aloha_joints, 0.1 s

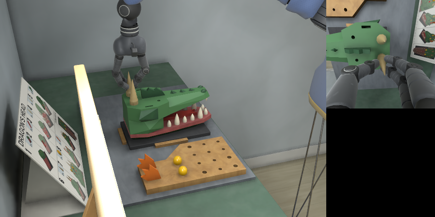R joints 119 29 -113 94 -80 21 148, 832 -171 214, 5 -2 -100, 100 7 5, 5, tips 0 -14 176, 15 18 177, -15 10 178. Torso joints 635. Base. Camera 869 1090 809, -10 -87 -49, -99 13 -3
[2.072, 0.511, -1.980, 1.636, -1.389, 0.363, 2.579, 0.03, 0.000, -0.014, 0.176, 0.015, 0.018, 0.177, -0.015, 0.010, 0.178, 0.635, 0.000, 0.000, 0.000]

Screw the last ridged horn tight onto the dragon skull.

[2.103, 0.491, -2.032, 1.637, -1.351, 0.393, 2.713, 0.00, 0.000, -0.002, 0.171, 0.015, 0.008, 0.173, -0.015, 0.003, 0.175, 0.635, 0.000, 0.000, 0.000]
